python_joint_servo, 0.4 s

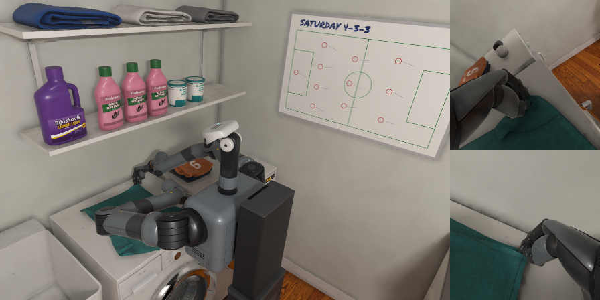R joints 89 37 -118 59 100 -10 52, 800 -144 34, 9 34 -94, 99 1 10, 0, tips 15 53 118, 24 53 123, 6 58 126, -13 50 121. L joints 70 29 -84 108 62 -44 14, 419 -175 18, 1 -1 -100, -9 100 -1, 0, tips 17 -45 120, 25 -60 124, 6 -59 123, -13 -56 121. Torso joints 642. Base. Camera -490 715 1013, 55 -70 -45, -77 -64 6
right.servo_j([1.554, 0.648, -2.067, 1.028, 1.753, -0.178, 0.910])
right.gripper.move(0.000)
right.move_thumb(0.015, 0.053, 0.118)
right.move_index(0.024, 0.053, 0.123)
right.move_middle(0.006, 0.058, 0.126)
right.move_ring(-0.013, 0.050, 0.121)
left.servo_j([1.222, 0.498, -1.458, 1.888, 1.079, -0.774, 0.244])
left.gripper.move(0.000)
left.move_thumb(0.017, -0.045, 0.120)
left.move_index(0.025, -0.060, 0.124)
left.move_middle(0.006, -0.059, 0.123)
left.move_ring(-0.013, -0.056, 0.121)
torso.move(0.642)
base.move(0.000, 0.000, 0.000)

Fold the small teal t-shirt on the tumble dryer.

right.servo_j([1.559, 0.658, -2.056, 1.040, 1.758, -0.186, 0.905])
right.move_thumb(0.021, 0.072, 0.106)
right.move_index(0.023, 0.036, 0.115)
right.move_middle(0.006, 0.044, 0.119)
left.servo_j([1.239, 0.516, -1.440, 1.910, 1.112, -0.789, 0.231])
left.move_thumb(0.022, -0.071, 0.106)
left.move_index(0.023, -0.038, 0.115)
left.move_middle(0.006, -0.050, 0.120)
left.move_ring(-0.013, -0.055, 0.121)
